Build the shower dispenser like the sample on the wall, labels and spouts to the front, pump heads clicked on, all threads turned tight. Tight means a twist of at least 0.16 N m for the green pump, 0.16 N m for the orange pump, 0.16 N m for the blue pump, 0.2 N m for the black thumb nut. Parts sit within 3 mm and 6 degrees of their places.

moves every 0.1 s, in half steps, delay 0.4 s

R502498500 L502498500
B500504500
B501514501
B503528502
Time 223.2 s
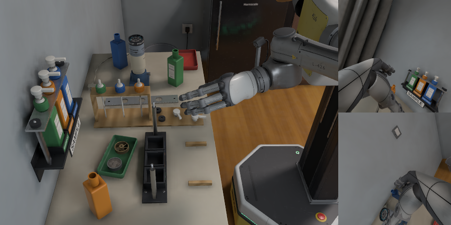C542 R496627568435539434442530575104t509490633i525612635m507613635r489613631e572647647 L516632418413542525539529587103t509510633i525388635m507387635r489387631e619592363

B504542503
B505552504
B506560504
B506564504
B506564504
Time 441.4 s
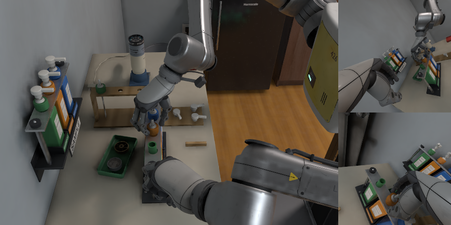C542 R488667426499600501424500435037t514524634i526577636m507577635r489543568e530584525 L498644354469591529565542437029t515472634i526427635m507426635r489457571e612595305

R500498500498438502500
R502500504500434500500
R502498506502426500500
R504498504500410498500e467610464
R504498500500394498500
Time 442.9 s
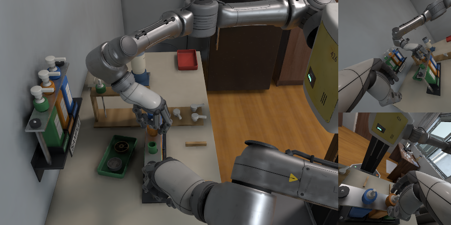C542 R488667426502600498597497478037t514524634i526577636m507577635r489543571e526616485 L498644353469591529565542437029t515472634i526427635m507426635r489457571e613595305

R504498502504504500500t500502500i500497500m500497500
R504498502504506500500t501504501i500494500m500495500
R504500502502508500500m500495500e504496494
R504500504500514500500t501504500i500495500m500495500e498496512
R504498506500532502500i499499500m500499500
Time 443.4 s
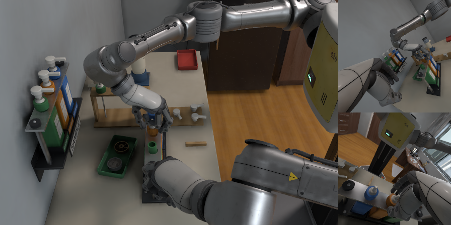C542 R487667426502600499598498480037t514524634i526577636m507577635r489543571e527615483 L498644354469591529565542437029t515472634i526427635m507426635r489457571e612595305

R504498506500552502500t501512497i499494498m500496498r500500499
R504498506498578500500t502523493i498489496m500490496r500500497e478494612
R504498504498600500500t503531489i498485495m499486494
R504496506498610500500t503530489r500500497e496470636
R504496504498612500500t503529489i498485495m499486494r500500497
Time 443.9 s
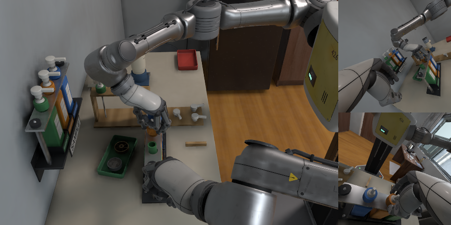C542 R487667426501600501593499463028t515528634i526571636m507572635r489543571e524615493 L498644353469591529565542437029t515472634i526427635m507426635r489457571e612594305

R504496504496610500500t502529490r500500497e519428594
R504498502496606502500t502528490i497484495r500501497
R506496502498586502500t502529490r500501497
R506496502498564502500t502528490m500486495r500501497e532400488
R502498502498552502500t502528490r500501497
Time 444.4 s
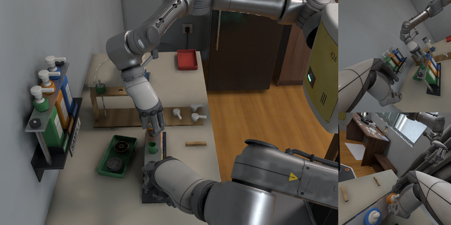C542 R488667426502600501521500402024t515530634i527570635m506571634r489543566e524604524 L498644354469591529565542437029t515472634i526427635m507426635r489457571e613595305

R500496504498548502500t502528490i498485495
R504496504500548500500t502527491m500487495r500501498e529432456
R508498504500552500500t501526491r500502499e504490494
R506498504500556502500t501525491i497486496e484536524
R502498504498558502500t501525492m500487495
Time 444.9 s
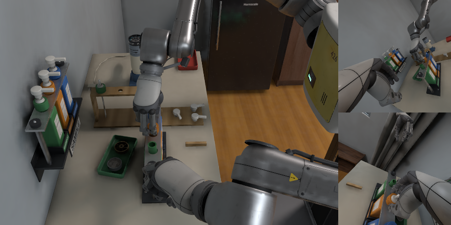C542 R488667426501600499466499406024t515530634i526570635m506571635r489545562e533577521 L498644354469591529565542437029t515472634i526427635m507426635r489457571e612595305

R502498502500568502500t501524492
R504498502500588502500t501524492m499488495e493506454
R504498500500604500500t501523492
R502498500502610500500t501523493i497487496e505488398
R502498502502610500500t501523493
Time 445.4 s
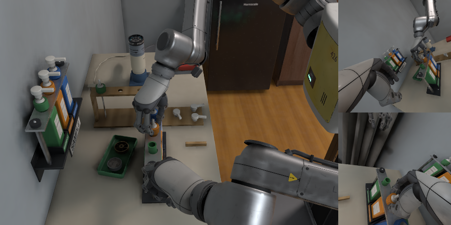C542 R488667426501600498426499433024t515531634i526570635m507571635r489547560e532580522 L497644354469591529565542437029t515472634i526427635m507426635r489457571e612595305

R502498502504612502500t501523493i498487496m500489496e516496378
R504498502504602502500t501524492
R504498502504582500500t501525492m500489496
R504498502502556500500t501524492
R504498502502528500500t501525492i498487496
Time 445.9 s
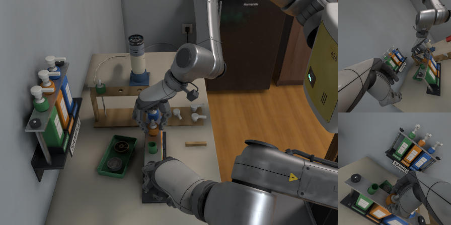C542 R488668426499600498402500518024t515530634i526570635m506571635r489547560e533578499 L498644353469591529565542437029t515472634i526427635m507426635r489457571e612595305

Rt500525492
Rt500525492
Rt500524492
R504496502500496500500t500514497i498493498m500493498
R504496502500490500500t500501500i500499500m500499500
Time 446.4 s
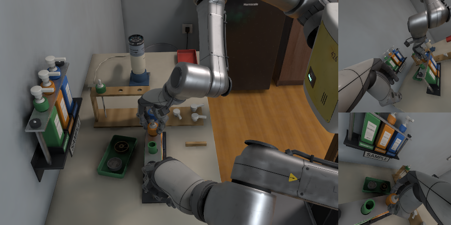C542 R488668426498600500425499566024t515530634i526570635m507571635r489547560e535580487 L497644354469591529565542437029t515472634i526427635m507426635r489457571e612595305

R502498504500474500500t500499500i500501500m500501500e500494516
R502498504500454500500
R502498504498430500500t500500499i500501500m500501500
R500498504498408500500i500501500m500501500e485496588
R500498504498394500500t499496500i500504500m500505500
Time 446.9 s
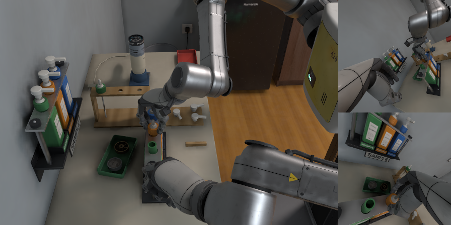C542 R488668426498600500419499559027t515528634i527571636m507572635r489547560e535579489 L498644353469591529565542437029t515472634i526427635m507426635r489457571e612595305

R502498504498388500500t499495500i499505499r500498505
R502500504498386500500t499497501i499504500m500503500r500497507e489522602
R502500504498386498500r500497507
R502498504498398498500t500501500r500499505
R500496504498422500500r500500504e508486516
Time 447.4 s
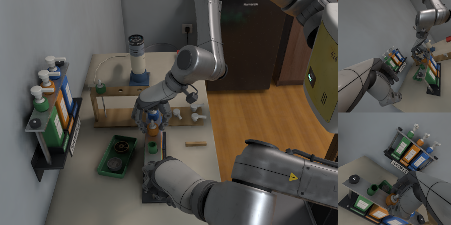C542 R488668426499600499404499473037t514524634i526577635m507577635r489545563e532579511 L498644354469591529565542437029t515472634i526427635m507426635r489457571e612595305

R500496502498442500500i500499500e516462478
R500496502498452500500
R500496500498454500500e492516500
R500498500498446500500e461594547
R502500504500434500500e445652563
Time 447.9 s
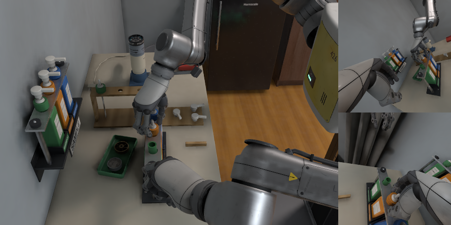C542 R488668426501600500444500417037t514524634i526578636m507577635r489544571e533576520 L497644354469591529566542437029t515472634i526427635m507426635r489457571e612595305

R502500508500426500500e451660539
R502498506500416500500
R504498502500400498500
R504496500500390498500
R502500502502386498500e492554370
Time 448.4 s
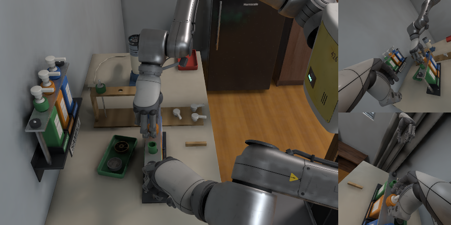C542 R488668426501600499499499400036t514524634i526577636m507577635r489544571e526597528 L497644354469591529566542437029t515472634i526427635m507426635r489457571e612595305

R502500502502386500500e504518342
R504498502502388500500
R506498502502408500500
R506498504504436500500
R504498506506466502500
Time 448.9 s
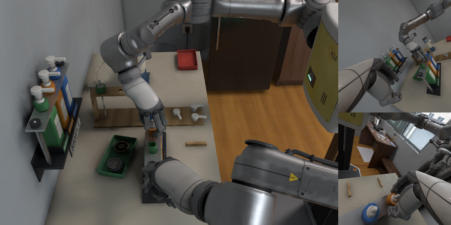C542 R487668426502600499576498435036t514524634i526577636m507577635r489544571e522615505 L497644354469591529566542437029t515472634i526427635m507426635r489457571e613595305

R504498506504486502500
hold
hold
hold
hold
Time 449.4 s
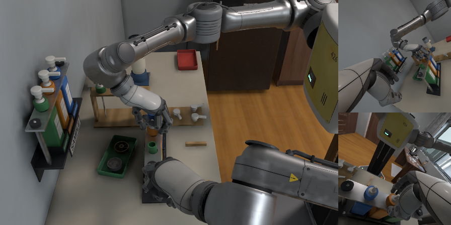C542 R487667426502600500598498480036t514524634i526577636m507577635r489544571e527616483 L498644354469591529565542437029t515472634i526427635m507426635r489457571e612595305

R506498504502502502500t500502500i500497500m500497500
R506498504500504502500t501504500i500494500m500495500
R504498504500508500500i500494500m500495500e502494502
R504498504500516500500t501504500i500495500m500495500e498494510 Le494498500
R504496504500532500500t499500500i500498500m500499500
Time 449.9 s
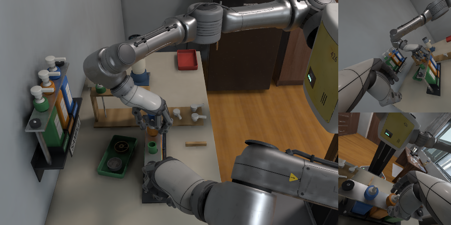C542 R488667426502600501598499480035t514525634i526576636m507577635r489544571e527616483 L498644353469591529565542437029t515472634i526427635m507426635r489457571e613595305

R504498506498550500500t501512497i499494498m500495498r500500499
R502496506498576502500t502524493i498489496m500490496r500500497e480496614
R504498506498600500500t503530489i498486495m499485493
R504496506498610500500t503528490r500500497e496472636
R504496504498612500500t503529490i498485496m499484494r500500497
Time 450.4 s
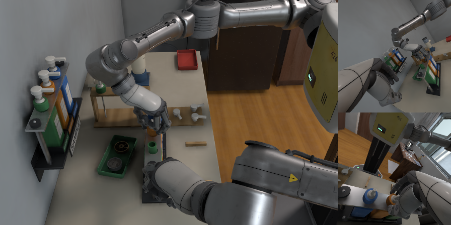C542 R488667426501600501591499459027t515528634i526570636m507572636r489544571e524615493 L498644353469591529565542437029t515472634i526427635m507426635r489457571e612595305

R504496502498610502500t502528490i497485495m500484494r500500497e519428592
R502496502496606502500t502528490r500501497
R502498502496590502500t502527490i497487495m500485494r500501497e532392520
R502496504496570502500t502525492i498487496r500501497
R502496504498560502500t502524492i498488496m499486495r500501497
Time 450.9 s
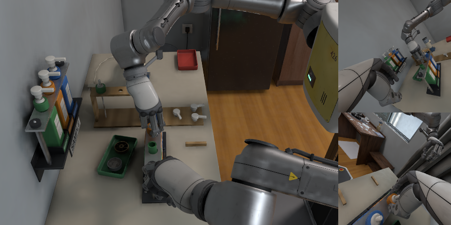C542 R488668426501600501521501402024t515530634i526569635m506572635r489544566e524605524 L498644354469591529565542437029t515472634i526427635m507426635r489457571e613595305

R502496504500558500500t502524492e529422464
R506498506500562500500t501524492r500501498e506484494
R504498506500566502500t501523492r500501499e486534516
R502498506498570502500t501522493
R500498504498584502500t501522493
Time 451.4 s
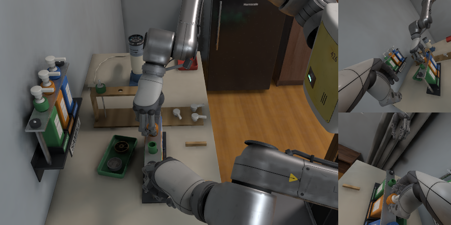C542 R488668426501600499457500409024t515531634i526569635m506572635r489546561e532579522 L498644353469591529565542437029t515472634i526427635m507426635r489457571e612595305

R502498504500600502500t501522493e495500440
R502498504502610502500t501522493
R502498504502612502500t501522493e506486392
R502496504502612500500t501523492
R502498504502612500500t501523492e512502380
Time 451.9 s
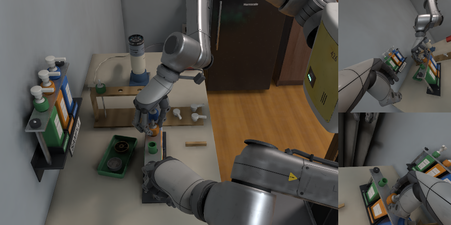C542 R488668426500600498409499458024t515531633i526570635m506573636r489547560e530584520 L498644354469591529566542437029t515472634i526427635m507426635r489457571e612595305

R502498504504596500500t501524492i497486496m500485494
R504496506504574502500t501525492
R506496506502544502500t501525492
R506496506502518500500t501524492i498487496
Rt500523492m500486494
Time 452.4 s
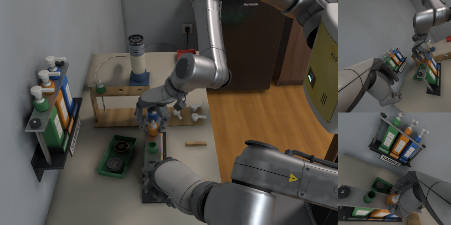C542 R488668426499600499413500549024t515530634i526569635m506572635r489547560e532583495 L497644353469591529565542437029t515472634i526427635m507426635r489457571e612595305

Rt500522493i498488496m500487495
Rt500518495i498490497m500489496
R506496504500494500500t500508498i499496499m500495498
R506496504500486500500t500499500i499500500m499500500
R506498506500466500500i500501500e498492524
R504498506500444500500m500500499
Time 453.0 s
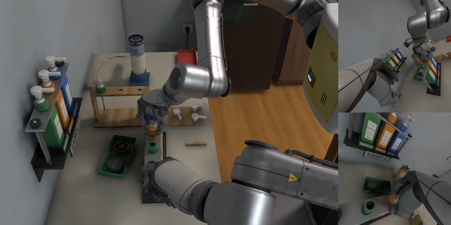C542 R488668426499600500424499565024t515530634i526569635m507572635r489547560e533584489 L497644353469591529565542437029t515472634i526427635m507426635r489457571e613595305

R502498504500420500500t500500499i500500499m500501500
R500498502500400500500t500498500i500501500m500503500e487504594
R500498502498390500500t499495500i499506500m500505500r500499502
R502496502498388500500t499495500i499506500m501503500r500499505e491518606
R502496504498386500500t500498501i499504500r500499506
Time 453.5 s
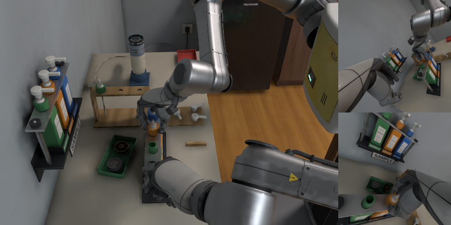C542 R488668426499600500409499541028t515528634i527572636m506573635r489547560e531582499 L498644354469591529565542437029t515472634i526427635m507426635r489457571e612595305

R502498502498386500500i500501500r500499506e501510572
R500498502496404500500t500501500i500499500r500499505
R500494502496426500500r500498505e512474504
R502494502498440500500r500499503
R500494500498444502500e506482480
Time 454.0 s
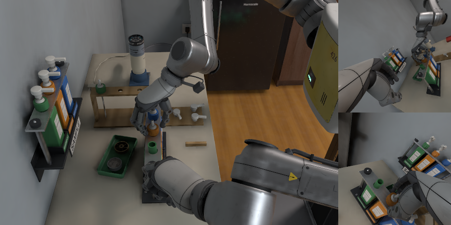C542 R488668426501600500421501439038t514524634i526578636m507577635r489545566e530584523 L498644354469591529565542437029t515472634i526427635m507426635r489457571e612595305

R498496500498442502500
R500498502500436500500
R502500506500432498500e462612523
R502500504500422498500
R504498500500404500500
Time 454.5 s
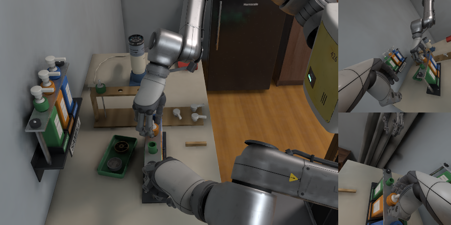C542 R488668426500600499462499408037t514524634i526577636m507577635r489544571e531582523 L498644353469591529565542437029t515472634i526427635m507426635r489457571e612595305

R506498500500392500500e473596418
R504498502500388498500
R504498502502386498500
R504500502502386500500e514526332
R504500502502402500500
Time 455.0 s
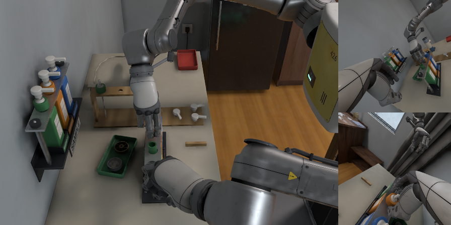C542 R488668426500600499532499405037t514524634i526577636m507577635r489544571e523609520 L498644354469591529566542437029t515472634i526427635m507426635r489457571e613595305

R504498504504430500500
R506498506506460502500
hold
R504498508504496502500
hold
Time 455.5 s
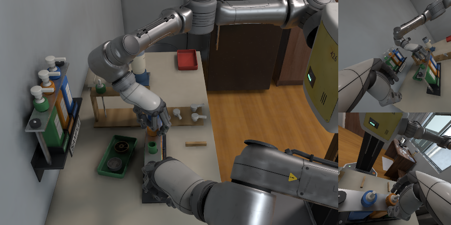C542 R487668426502600498595498469037t514524634i526577636m507577635r489544571e526615487 L498644353469591529566542437029t515472634i526427635m507426635r489457571e612595305

hold
R504500502500502500500t500503500i500496500m500496500
R504500502500504500500t501504500i500494500m500495500
R504500504500508500500i500494500m500495500
R504498504500514500500t501503500i500495500m500495500
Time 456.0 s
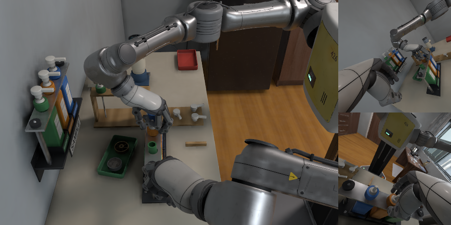C542 R487668426501600500598499480037t514524634i526577636m507577635r489544571e527615483 L498644354469591529565542437029t515472634i526427635m507426635r489457571e612595305

R504498506500532500500t500504499i500497499m500497499e487498542
R504498504500552500500t501516496i499493498m500493497r500500498
R504498506498578500500t503527492i498488496m499488495r500500497
R504498506498598502500t503530489i498486495m499487494r500500497e484484638
R504496506498610500500t503529490i497484495m499485494r500500497
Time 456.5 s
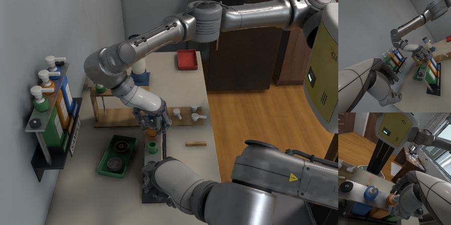C542 R488668426502600501596498472028t515527634i526571636m507572636r489544571e525615488 L498644353469591529565542437029t515472634i526427635m507426635r489457571e612595305

R506498504498612500500t503529490r500500497e510450622
R506498504496610500500t502529490r500500497
R504498502498606502500t502529489r500501497e529396554
R504498502498586502500t502527491m500486495r500501497
R504498504496562502500t502526491i498486496m500487495r500501497e530400486
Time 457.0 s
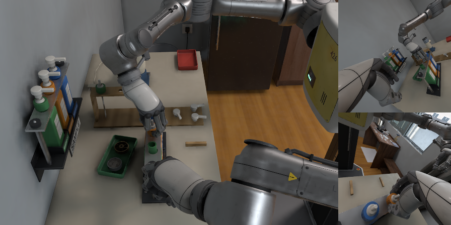C542 R488668426501600501548500412024t515530634i526570635m506571635r489544567e523608520 L498644354469591529565542437029t515472634i526427635m507426635r489457571e613595305

R504498502496548502500t502525491
R502498504498546502500t501524492i498487496m500488495r500501498
R504498504500548500500t501523493m500489496e531430452
R506498504502552500500t501522493i498488496r500502499e504492496
R506500504500556500500t501521493e480544530
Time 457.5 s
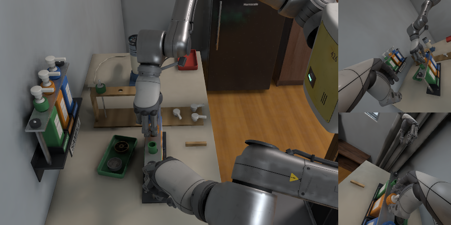C542 R488668426500600499475499403024t515530634i525570635m507571635r489545562e531583524 L498644353469591529565542437029t515472634i526427635m507426635r489457571e612595305

R502498504498560502500t501521494
R504498504500570502500t501521494
R504498502500590502500t501524492i498486496m499487495e493510454
R504498500500606500500t501524492
R502498500500612500500t501523492e505488398
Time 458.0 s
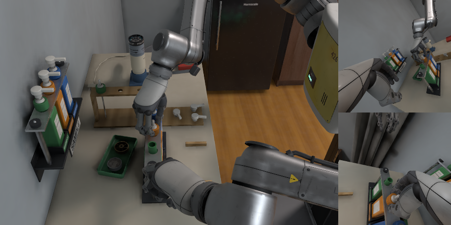C542 R488668426500600499435499424024t515530634i526570635m507571635r489547560e532580523 L497644354469591529565542437029t515472634i526427635m507426635r489457571e612595305

R500498502502614500500t501522493i497489497
R500498508504614500500t500521493i498492497m499484494
R502498512504604500500t500519494i498496498e514508390
R506498514504586500500t500517495i499497499m499485495e513512408
R508498514504558500500t500516495i499498499m498484494e509514436
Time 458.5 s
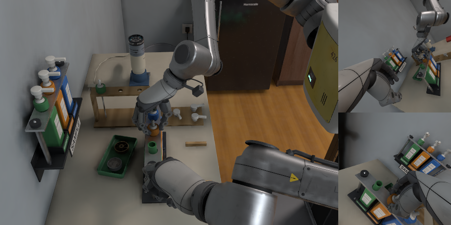C542 R488668425499600498400499497023t515531634i526566635m508574636r489547560e532579505 L498644353469591529566542437029t515472634i526427635m507426635r489457571e613595305

R510498512504530500500t500517494
Rt500517495i498495499
Rt500520494i498493498m499484493
Rt501523492i497491497m499482492
Rt500513496i498495498m499490496
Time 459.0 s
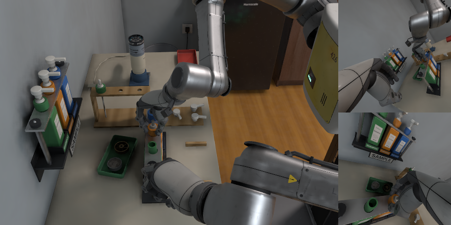C542 R488668425498600499423499564023t515531633i527567635m507573636r489547560e535580487 L497644353469591529565542437029t515472634i526427635m507426635r489457571e612595305

R508498510t500501500i500499500m500499500
Rt500499500i500501500m500501500
Ri500501500
Rt500500499m500501500
Ri499499500m500501500
Rt500497500i499502499m500505500
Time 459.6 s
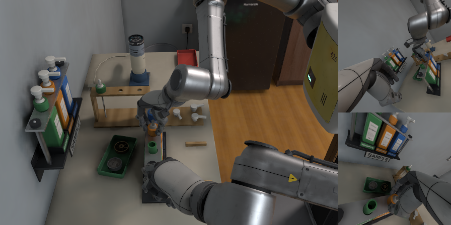C542 R488668425498600500424498565025t515530634i527568635m508574636r489547560e535580487 L497644353469591529565542437029t515472634i526427635m507426635r489457571e613595305

Rt499493500i499509499m499506499r500498505
Rt499492501i499510500m499504500r500497507
Rt499496501i499506501m499501500r500497507
R502488502i499501501r500499505
R502468502t500501500r500500504
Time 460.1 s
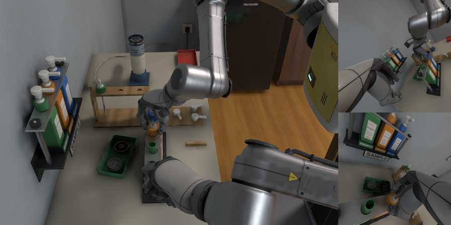C542 R488668426498600501424498565032t515527633i527573635m508578636r489547560e535581487 L498644354469591529565542437029t515472634i526427635m507426635r489457571e612595305

R500448504i500499500r500500503
R498436508500498500500
R490444518500488500500
R474462536500470500500
R461482547500454500500e491490578
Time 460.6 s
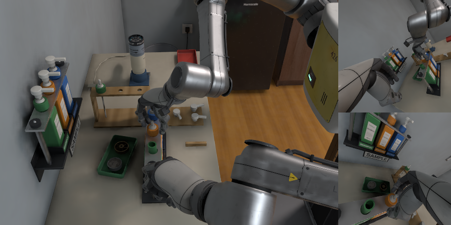C542 R488663426498600501424498565042t514521634i525580636m507580636r489544571e536578488 L497644354469591529565542437029t515472634i526427635m507426635r489457571e612595305

R459494553500444500500e489498590
R461498551500440500500e489506596
R463500549498438500500e489514598
R463500547498440500500
R461502549498440500500
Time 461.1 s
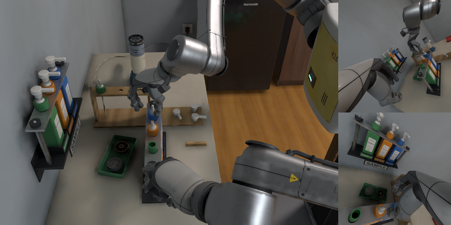C542 R481655434498600501409498540042t514522634i526580636m507580636r489544571e535573504 L497644354469591529565542437029t515472634i526427635m507426635r489457571e612595305

R461502551498440500500
R461502551498438500500e501528580
R461502549498438502500e503526566
R461502549498440502500e503526556
R461504549498440500500e501526544
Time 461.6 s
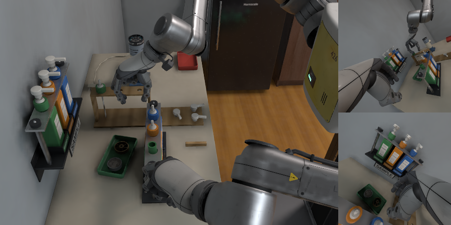C542 R471655446499600500401499487042t514522634i526580636m507580636r489544571e534578528 L498644354469591529565542437029t515472634i526427635m507426635r489457571e612595305

R459504549498440500500
R459504549498440500500
R459504549500440500500
R461504549500438502500
R463504547500438502500m500500499
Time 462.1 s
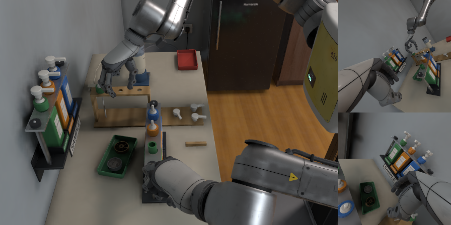C542 R460656459499600499422499438042t514522634i526580636m507580636r489544571e535584543 L498644354469591529565542437029t515472634i526427635m507426635r489457571e612595305

R463504549500438500500
R461504549500440500500
R461506549500448500500
R465506544500464500500
R478504534502480500500
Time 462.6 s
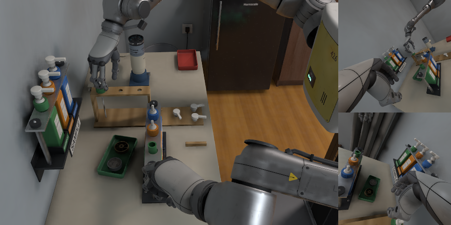C542 R450657470500600498460498408042t514522634i526580636m506580635r489544571e529603544 L498644354469591529566542437029t515472634i526427635m507426635r489457571e613595305

hold
R502498508
hold
hold
hold
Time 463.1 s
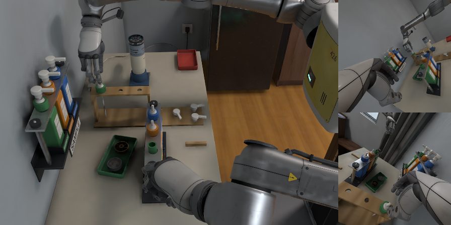C542 R441659480501600497492497400042t514522634i526580636m506580635r489544571e524611529 L497644353469591529566542437029t515472634i526427635m507426635r489457571e613595305

R504498500
R504498500
R504498500
hold
hold
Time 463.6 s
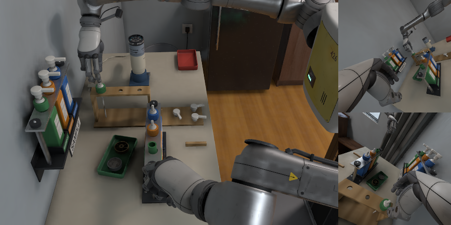C542 R441659480501600498492498400042t514522634i526580636m506580635r489544571e524611528 L498644354469591529565542437029t515472634i526427635m507426635r489457571e613595305

R504498502
R504502502
R506522502498500502500
R508548504e500526512
R508560506e500530508
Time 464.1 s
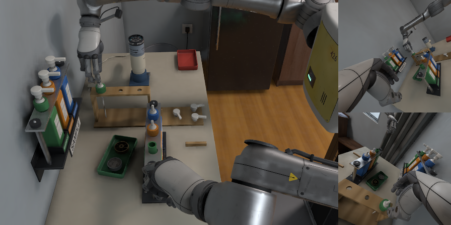C542 R441659480501600498492498400042t514522634i526580636m506580635r489544571e523611528 L498644354469591529565542437029t515472634i526427635m507426635r489457571e613595305

R506554502e496530496
R504534502e496522490
R504512500
hold
hold
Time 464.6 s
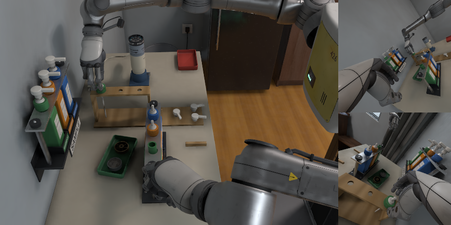C542 R441670480500600497492497400042t514522634i526580636m506580635r489544571e524616531 L498644354469591529565542437029t515472634i526427635m507426635r489457571e613595305

hold
hold
R504498504
hold
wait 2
Rt500503500i500496500m500498500
